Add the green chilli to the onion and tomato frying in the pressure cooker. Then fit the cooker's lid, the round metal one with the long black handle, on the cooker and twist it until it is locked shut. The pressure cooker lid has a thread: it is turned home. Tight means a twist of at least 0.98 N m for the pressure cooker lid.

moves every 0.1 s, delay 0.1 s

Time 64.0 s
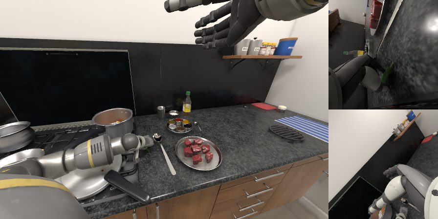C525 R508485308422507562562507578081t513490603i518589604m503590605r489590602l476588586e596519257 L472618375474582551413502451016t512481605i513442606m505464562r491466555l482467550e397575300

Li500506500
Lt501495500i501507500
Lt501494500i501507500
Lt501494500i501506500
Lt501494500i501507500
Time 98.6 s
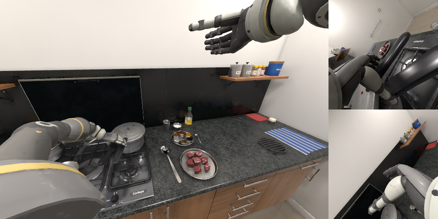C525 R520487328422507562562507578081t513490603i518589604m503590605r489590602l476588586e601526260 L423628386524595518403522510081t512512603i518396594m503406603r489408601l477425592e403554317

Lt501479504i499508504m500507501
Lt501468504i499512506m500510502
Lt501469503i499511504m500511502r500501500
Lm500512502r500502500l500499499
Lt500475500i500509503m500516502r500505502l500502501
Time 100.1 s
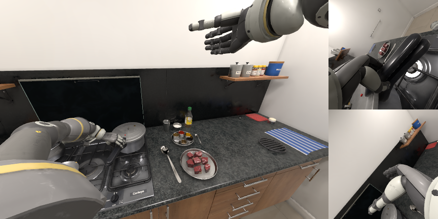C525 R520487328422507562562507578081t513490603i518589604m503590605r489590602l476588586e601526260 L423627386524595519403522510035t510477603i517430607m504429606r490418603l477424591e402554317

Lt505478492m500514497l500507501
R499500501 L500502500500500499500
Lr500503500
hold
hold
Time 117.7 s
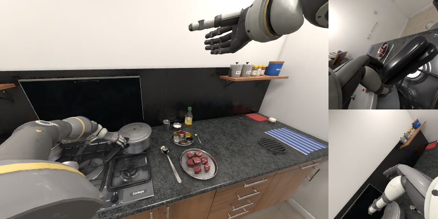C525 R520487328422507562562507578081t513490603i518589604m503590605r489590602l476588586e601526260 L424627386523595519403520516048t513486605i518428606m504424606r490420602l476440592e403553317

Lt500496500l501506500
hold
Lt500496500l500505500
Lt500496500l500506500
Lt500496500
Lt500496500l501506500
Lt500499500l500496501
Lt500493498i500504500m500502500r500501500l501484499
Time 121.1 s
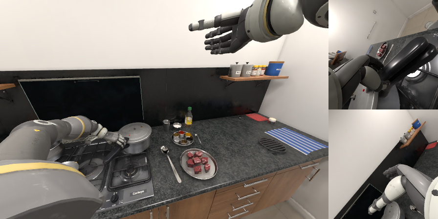C525 R520487328422507562562507578081t513490603i518589604m503590605r489590602l476588586e601526260 L424627386521596520403518516035t511475604i518430606m504426606r489423602l477432592e402553317

L500500500500500500500
hold
hold
hold
Lt505478491i499514498m500508499
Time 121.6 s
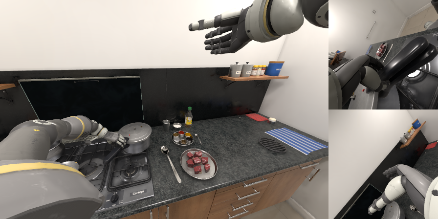C525 R520487328421507562562507578081t513490603i518589604m503590605r489590602l476588586e601526260 L424627386521596520403518517035t511475604i518430606m503426606r489423602l477432592e402552317

Lt502490498i500506500m500503500r500502500
Lt500501500i500499500m500499500r500499500
Ll500499500
Lt500501500i500499500m500499500r500499500l500498500
Lt500501500i500499500m500499500r500499500
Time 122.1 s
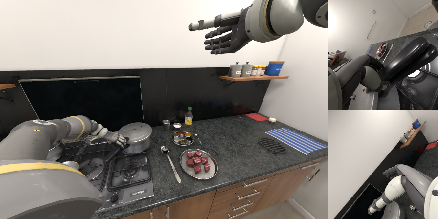C525 R520487328421507562562507578081t513490603i518589604m503590605r489590602l476588586e601526260 L424627386521596520403518516037t511477604i518429606m503425606r489422602l477432592e402552317

Lt500503500i500498500m500498500r500497500l500497500
Lt501509500i500494500m500494500r500494500l500494500
Lt502518500i500491500m500491500r500493500l500493499
Lt502524500i500491500m500491500r500494500l500493498
Lt501515500i500495499m500495499r500496500
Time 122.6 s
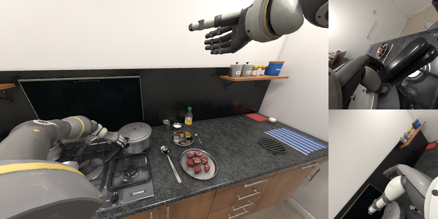C525 R520487328421507562562507578081t513490603i518589604m503590605r489590602l476588586e601526260 L424627386521596520403518516056t512488604i518421606m503418606r489416602l476424591e402552317

Lt500506500i500499500m500499500l500498499
Li500502500m500502500r500501500
Li500502500m500503500
Li500503500m500503500r500503500
Li500503500m500503500r500503500
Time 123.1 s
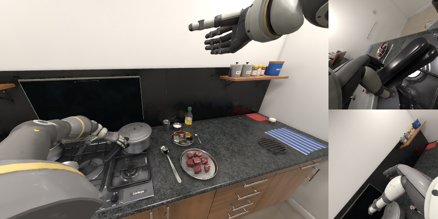C525 R520487328422507562562507578081t513490603i518589604m503590605r489590602l476588586e601526260 L424627386521596520403518516067t512499604i518420606m503417605r489414602l477425591e402552317

Lm500503500r500503500
Lm500503500r500503500
Lm500503500r500503500
Lm500503500r500503500
Lr500503500
Lr500503500
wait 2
L498503500499500498500
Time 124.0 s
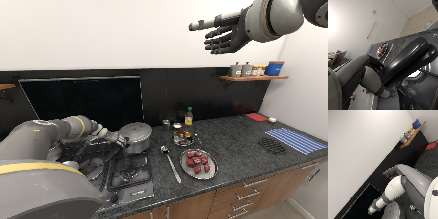C525 R520487328422507562562507578081t513490603i518589604m503590605r489590602l476588586e601526260 L424627386521596520403518516063t512499604i518423606m503423605r489422602l477424591e402552317

L496506499499500496500
L497506499499500496500
L498505499498500496500r500502501
L500505498498501495500
L500505498498501496500r500504501
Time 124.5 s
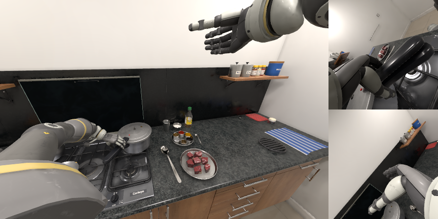C525 R520487328422507562562507578081t513490603i518589604m503590605r489590602l476588586e601526260 L424629385529594517405527516063t512499604i518423606m503423605r489420602l477424591e406558319

L500505499498500497500l500498499
L500504499499500498500r501504500l500498499
L500504499499500499500l500498499
Lr501504500l500497499
Ll501497499
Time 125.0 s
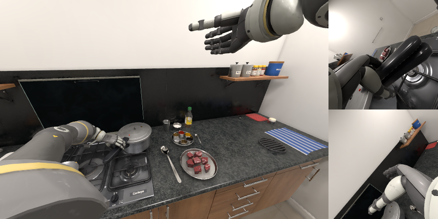C525 R520487328422507562562507578081t513490603i518589604m503590605r489590602l476588586e601526260 L424630385534593516406531516063t512499604i518423606m503423605r490422602l476422591e409561320

Lr500504500
Lt500499500m500501500r500502500
L501500500500500502500t500495500i500503500m500504500r499500500
L502499500501500504500i500504500m500505500r500499500
L502498500502500505500t500495500m500505500
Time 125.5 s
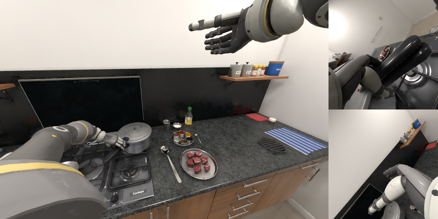C525 R520487328421507562562507578081t513490603i518589604m503590605r489590602l476588586e601526260 L424630385531594516405528516057t512495604i518425606m504426605r489422602l477419589e407559319

L503497499502500506500t500495500i500504500m500505500
Lt500495500i500504500m500505500
Li500504500m500505500
Lt500496500i500504500m500505500
Lt500496500i500504500m500505500
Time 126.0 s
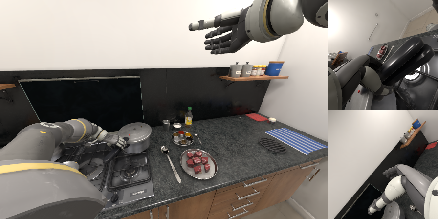C525 R520487328422507562562507578081t513490603i518589604m503590605r489590602l476588586e601526260 L425630384526595517404523517044t512489604i518431606m504433606r490422602l477419590e404555318

Li500504500m500505500
Lt500501500i500505500m500500499
Li500505500
Li500506500m500499500
Lt500501500i500506500
Lt500499500i500502500
Lt501490499i500505499m500503499r500501500
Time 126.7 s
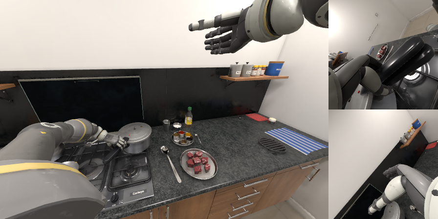C525 R520487328421507562562507578081t513490603i518589604m503590605r489590602l476588586e601526260 L425630384526595517404523517042t512490604i518439606m504433606r490422602l477419590e404555318

Lt502479496i499510497m500505498r500503500l500501500
L499500500500499500500t503470493i499516496m500508498r500504500l500502501
L500500499500497500500i499515496r500504500l500501500
L500499498500494500500t503471492i499517495m500510498r500504500l500507502
L500499498500493500500r500504500l500501501
L499499498500492499500t506471492i500516496r500504500l499501501
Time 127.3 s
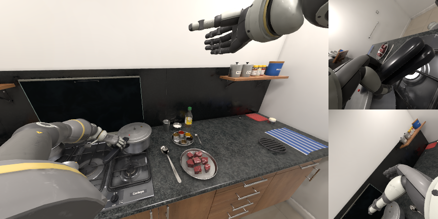C525 R520487328421507562562507578081t513490603i518589604m503590605r489590602l476588586e601526260 L425630384524595519403522511035t509487604i517442604m504436605r490426602l478423591e401553315

L498499498500491499500t507470491i500514496m500508498r500504500
L498499498500490499500
L498499498500489499500t511469491i499512497l498501501
L497499498499489499500
L497498498499489499500t515469491r498505500l496502501
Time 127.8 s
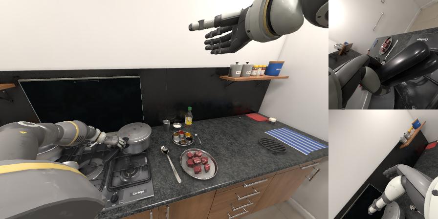C525 R520487328421507562562507578081t513490603i518589604m503590605r489590602l476588586e601526260 L425630383520595523402522496034t505487604i518444604m504436605r491424602l479419589e396550311

L497498498499490500500
L496499499499490500500t519468491i499509498l495504502
L496499499499491499500
L496498500499493499500t517472493i499507498m499506498r499505500l497503502
Lt509488499i500503499m499503499r499502500l498502501
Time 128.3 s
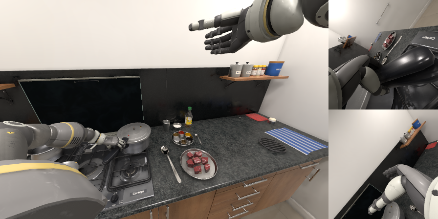C525 R520487328421507562562507578081t513490603i518589604m503590605r489590602l476588586e601526260 L425630382518595525403522486034t503487604i518445604m504436605r491423602l480418589e393548308

Lt500501500i500500499m500501500r499500500l500501500
L497499501500495499500i500499500m500499500r499500500l499500500
L497499501t501500500r499499500l499499500
Lt502499500i500498501l499498499
Lt502501500i500497500m500498500r500498500l499498499
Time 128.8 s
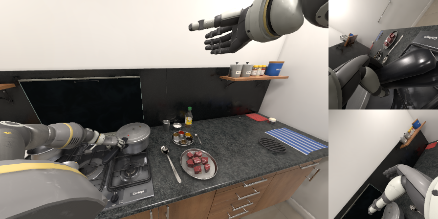C525 R520487328421507562562507578081t513490603i518589604m503590605r489590602l476588586e601526260 L424630382517595525404522483038t501490603i518443604m505434605r492421602l480417588e392548307

L499499501t504504500i500491500m499494500r499494500l498496498
Lt509506501i500486501m499489500r498493500l497495497
Lt510508501i500485501m498485499r498490500l497494497
Lt507508501i500486501m499485499r499490498l498494496
Li500491500m500492500r499492498l499493495
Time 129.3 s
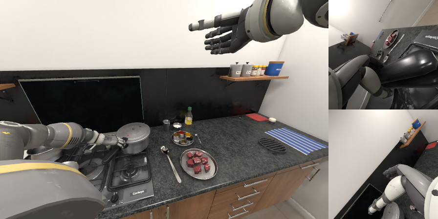C525 R520487328422507562562507578081t513490603i518589604m503590605r489590602l476588586e601526260 L424630383517595525404522481059t511497604i518428606m503422605r490411602l477411585e392548307

Lm500499501r500497499l499496497
Lm500503501l500499499
Lm500504500r500502501l500502501
Lr500503501l500503502
Lr500503502
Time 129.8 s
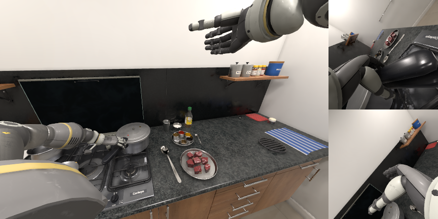C525 R520487328422507562562507578081t513490603i518589604m503590605r489590602l476588586e601526260 L424630383517595525404522481068t512501605i518421605m503419605r490407601l477407582e392548307

Lm500501500r500503501l500502502
Lr500503501l500503502
L500499500t500501500i500498500m500499500r500501500l500501501
L500489499t500505500i500494500m500495500r500496499l500497498
L499476498t500508499i499494500m500492500r500492497l500493495
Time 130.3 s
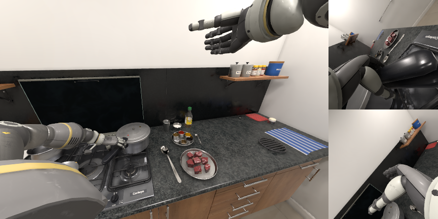C525 R520487328422507562562507578081t513490603i518589604m503590605r489590602l476588586e601526260 L424629382517595525404522481069t512502605i518420606m503420605r490411602l477410584e391547306

L497465492i499495500m500492500r500494497l500495496
L494458485i500496499l500498498
L492457477m500498500r500501500l500501500
L490462472r500502501l500502501e480484463
L491470475r500503502l500502502e485489468
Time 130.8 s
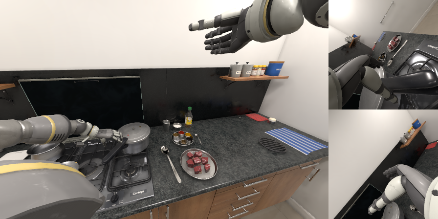C525 R520487328421507561562507578081t513490603i518589604m503590605r489590602l476588586e601526260 L421607373517595526404522481081t512509604i518413605m503411605r490405600l477406581e382538290

L493479481r500503502l500502502
L496489489r500503502l500502502
L499496495r500503501l500503502
L500499499r500503501l500503502
Ll500503502
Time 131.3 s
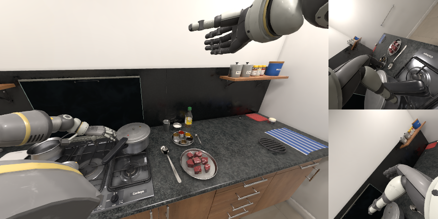C525 R520487328421507562562507578081t513490603i518589604m503590605r489590602l476588586e601526260 L419601367517595525404522481081t512509604i518413605m503411605r490409602l477409583e379536283

Ll500503502
Ll500503502
hold
hold
hold
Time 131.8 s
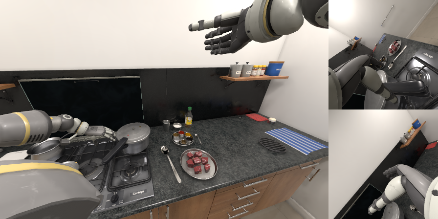C525 R520487328421507562562507578081t513490603i518589604m503590605r489590602l476588586e601526260 L419601367517595525404522481081t512509604i518413605m503411605r490411602l477413586e379536283

hold
hold
hold
hold
hold
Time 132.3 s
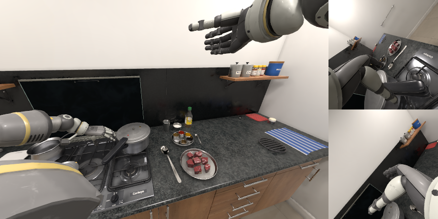C525 R520487328421507562562507578081t513490603i518589604m503590605r489590602l476588586e601526260 L419601367517595525404522481081t512509604i518413605m503411605r490411602l477413586e379536283

done
